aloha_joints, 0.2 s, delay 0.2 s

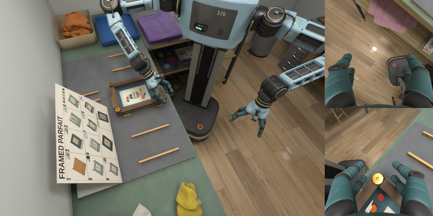R joints 84 64 -116 120 -75 30 -139, 382 -104 863, 6 66 -75, 100 -9 0, 61, tips 18 -40 134, 19 37 134, -19 37 134, -19 -38 134. L joints 69 86 -84 129 -109 68 -53, 403 313 904, 24 -4 -97, -17 -99 0, 112, tips 19 66 131, 19 -66 131, -19 -66 131, -19 66 131. Torso joints 705. Base. Camera 908 134 1636, -49 -24 -84, -43 90 -1
[1.198, 1.509, -1.457, 2.257, -1.904, 1.183, -0.931, 1.00, 0.019, 0.066, 0.131, 0.019, -0.066, 0.131, -0.019, -0.066, 0.131, -0.019, 0.066, 0.131, 1.475, 1.124, -2.031, 2.090, -1.310, 0.518, -2.433, 0.54, 0.018, -0.040, 0.134, 0.019, 0.037, 0.134, -0.019, 0.037, 0.134, -0.019, -0.038, 0.134, 0.705, 0.000, 0.000, 0.000]

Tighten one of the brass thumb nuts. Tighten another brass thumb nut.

[1.198, 1.509, -1.457, 2.257, -1.904, 1.183, -0.931, 1.00, 0.019, 0.066, 0.132, 0.019, -0.066, 0.132, -0.019, -0.066, 0.132, -0.019, 0.066, 0.131, 1.475, 1.124, -2.031, 2.090, -1.310, 0.518, -2.433, 1.00, 0.018, -0.066, 0.131, 0.019, 0.066, 0.131, -0.019, 0.066, 0.131, -0.019, -0.066, 0.131, 0.705, 0.000, 0.000, 0.000]
